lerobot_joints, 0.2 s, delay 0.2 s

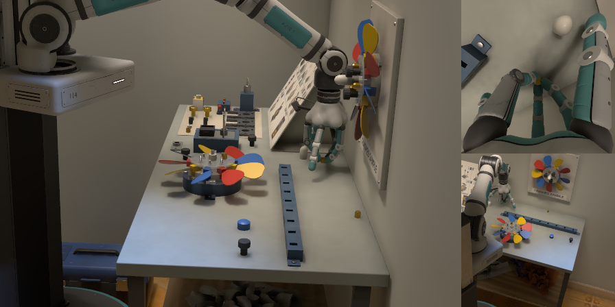R joints -32 63 63 0 55 11, 643 362 32, 0 0 -100, 93 36 0, 8, tips 0 -12 147, 101 -33 139, 7 10 147, -7 10 146, -100 -32 139. Torso joints 633. Camera 1183 -1358 614, -40 86 -31, 90 43 3
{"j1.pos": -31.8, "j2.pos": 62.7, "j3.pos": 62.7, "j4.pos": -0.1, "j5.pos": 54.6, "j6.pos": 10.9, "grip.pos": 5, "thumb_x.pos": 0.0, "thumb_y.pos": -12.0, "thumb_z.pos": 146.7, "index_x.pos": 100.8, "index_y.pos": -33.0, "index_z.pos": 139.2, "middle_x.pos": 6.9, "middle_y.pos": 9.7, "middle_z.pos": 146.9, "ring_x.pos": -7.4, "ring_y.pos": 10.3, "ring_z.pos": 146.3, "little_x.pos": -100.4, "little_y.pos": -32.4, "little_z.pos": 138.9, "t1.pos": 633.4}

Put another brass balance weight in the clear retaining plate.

{"j1.pos": -31.8, "j2.pos": 54.8, "j3.pos": 63.8, "j4.pos": -0.1, "j5.pos": 61.3, "j6.pos": 10.9, "grip.pos": 0, "thumb_x.pos": 0.0, "thumb_y.pos": 0.8, "thumb_z.pos": 139.8, "index_x.pos": 93.4, "index_y.pos": -30.2, "index_z.pos": 143.4, "middle_x.pos": 0.3, "middle_y.pos": -0.3, "middle_z.pos": 140.2, "ring_x.pos": -1.7, "ring_y.pos": 2.4, "ring_z.pos": 140.9, "little_x.pos": -89.3, "little_y.pos": -29.1, "little_z.pos": 144.3, "t1.pos": 633.4}
